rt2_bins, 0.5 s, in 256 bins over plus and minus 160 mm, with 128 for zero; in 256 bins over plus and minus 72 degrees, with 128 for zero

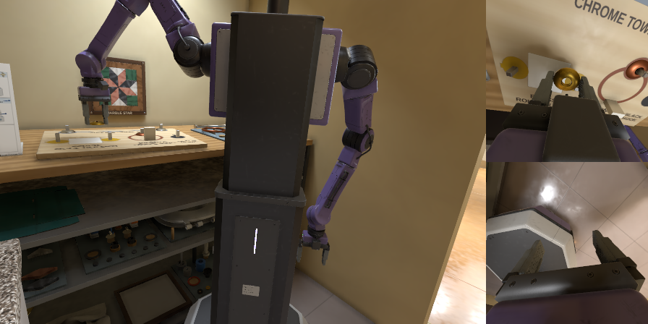R 200 -240 421, 0 0 -100, 0 -100 0, 94. L 148 636 938, 0 -1 -100, 71 -71 1, 51. Base. Camera -750 -1 1082, 96 8 -27, 10 -99 7

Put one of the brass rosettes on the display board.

0 128 128 128 128 128 128 0 65 169 122 128 128 128 144 128 128 128
